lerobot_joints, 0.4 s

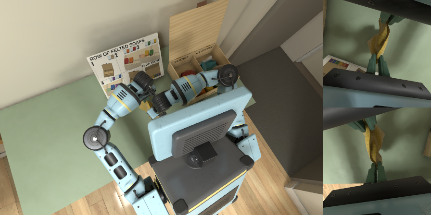R joints 150 13 -98 107 112 -80 81, 408 12 985, 8 1 -100, 18 -98 0, 5. L joints 135 15 -88 86 -73 97 82, 504 29 988, -7 -1 -100, -17 98 0, 9. Torso joints 344. Base. Camera 222 185 1868, 21 -23 -95, -49 -87 10
{"right_j1.pos": 149.6, "right_j2.pos": 12.7, "right_j3.pos": -98.0, "right_j4.pos": 107.5, "right_j5.pos": 111.6, "right_j6.pos": -80.4, "right_j7.pos": 81.3, "right_grip.pos": 4, "left_j1.pos": 135.0, "left_j2.pos": 15.1, "left_j3.pos": -87.9, "left_j4.pos": 85.6, "left_j5.pos": -73.0, "left_j6.pos": 97.3, "left_j7.pos": 82.0, "left_grip.pos": 8, "t1.pos": 343.7, "forward.pos": 0.0, "left.pos": 0.0, "turn_left.pos": 0.0}

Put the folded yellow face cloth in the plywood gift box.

{"right_j1.pos": 151.8, "right_j2.pos": 17.7, "right_j3.pos": -94.6, "right_j4.pos": 105.8, "right_j5.pos": 114.9, "right_j6.pos": -85.4, "right_j7.pos": 66.2, "right_grip.pos": 5, "left_j1.pos": 139.1, "left_j2.pos": 12.6, "left_j3.pos": -86.5, "left_j4.pos": 79.8, "left_j5.pos": -69.9, "left_j6.pos": 100.1, "left_j7.pos": 89.7, "left_grip.pos": 6, "t1.pos": 341.9, "forward.pos": 0.0, "left.pos": 0.0, "turn_left.pos": 0.0}
